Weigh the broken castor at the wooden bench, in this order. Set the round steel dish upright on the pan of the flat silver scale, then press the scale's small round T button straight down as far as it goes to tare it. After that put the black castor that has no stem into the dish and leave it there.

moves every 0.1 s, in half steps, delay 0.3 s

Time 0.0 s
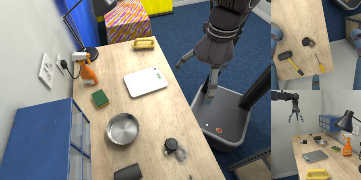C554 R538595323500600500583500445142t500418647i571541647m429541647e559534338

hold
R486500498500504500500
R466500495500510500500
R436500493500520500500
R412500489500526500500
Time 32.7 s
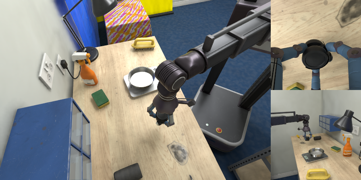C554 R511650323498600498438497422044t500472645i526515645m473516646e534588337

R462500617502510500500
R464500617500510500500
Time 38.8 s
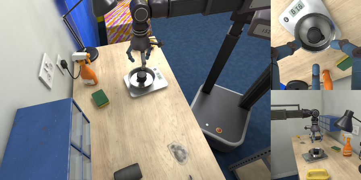C554 R492633387497600498425497434066t500459646i535521646m465520646e519572391

hold
hold
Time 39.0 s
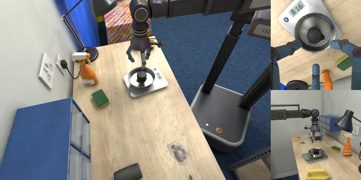C554 R492633387497600498425497434066t500459646i535521646m465520646e519572391

hold
hold
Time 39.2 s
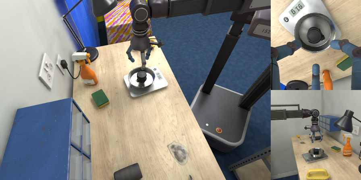C554 R492633387497600498425497434066t500459646i535521646m465520646e519572391

done
